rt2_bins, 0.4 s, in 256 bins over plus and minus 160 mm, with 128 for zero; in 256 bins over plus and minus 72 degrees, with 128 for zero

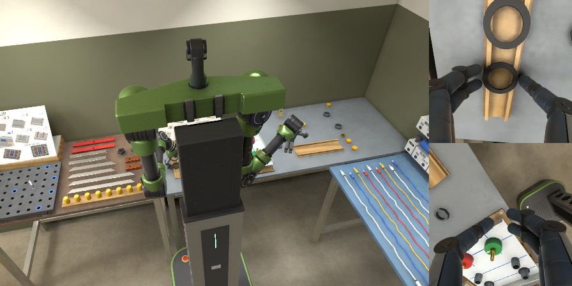R 241 -506 201, 0 0 -100, -88 47 0, 18, tips 0 -18 145, 12 17 147, -12 17 146. L 437 97 22, 0 0 -100, 5 -100 0, 51, tips 0 35 146, 12 -34 147, -12 -33 146. Base. Camera -907 151 1423, 72 -15 -68, -23 -97 -2

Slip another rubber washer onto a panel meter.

0 128 128 128 128 128 128 219 128 128 128 128 128 128 128 128 128 128 128 128 128 128 128 195 128 123 127 128 132 128 128 132 128 128 128 128
